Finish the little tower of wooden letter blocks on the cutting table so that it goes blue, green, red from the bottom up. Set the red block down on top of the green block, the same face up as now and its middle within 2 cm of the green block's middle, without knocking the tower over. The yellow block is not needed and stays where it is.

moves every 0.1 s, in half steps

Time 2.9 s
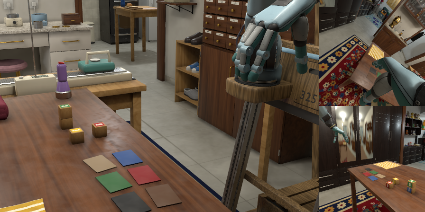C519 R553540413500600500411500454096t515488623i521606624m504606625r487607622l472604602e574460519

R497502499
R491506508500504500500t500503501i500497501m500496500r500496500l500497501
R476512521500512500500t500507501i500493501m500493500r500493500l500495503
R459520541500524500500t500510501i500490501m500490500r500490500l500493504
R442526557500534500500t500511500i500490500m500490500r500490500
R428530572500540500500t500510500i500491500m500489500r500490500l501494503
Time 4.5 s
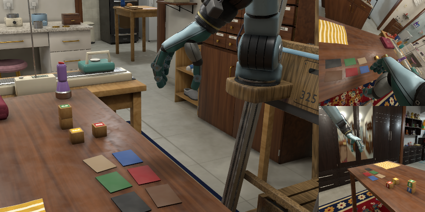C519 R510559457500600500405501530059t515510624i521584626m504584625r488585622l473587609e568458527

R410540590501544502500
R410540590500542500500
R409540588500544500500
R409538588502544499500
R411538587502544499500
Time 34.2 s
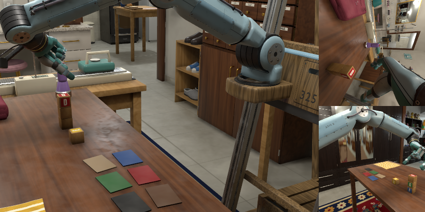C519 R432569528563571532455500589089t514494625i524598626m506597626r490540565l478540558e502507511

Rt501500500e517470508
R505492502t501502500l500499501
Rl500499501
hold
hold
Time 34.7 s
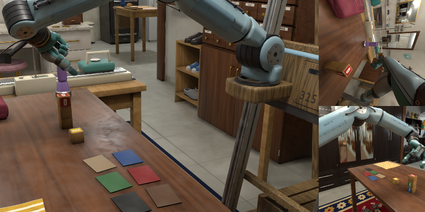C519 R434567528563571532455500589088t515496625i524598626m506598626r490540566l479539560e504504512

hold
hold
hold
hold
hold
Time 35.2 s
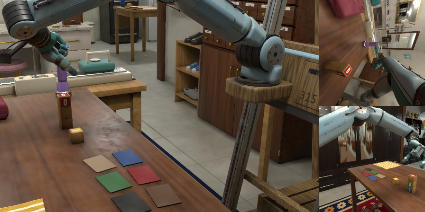C519 R434567528563571532455500589088t515496625i524598626m506598626r490540566l479539560e504504512

done
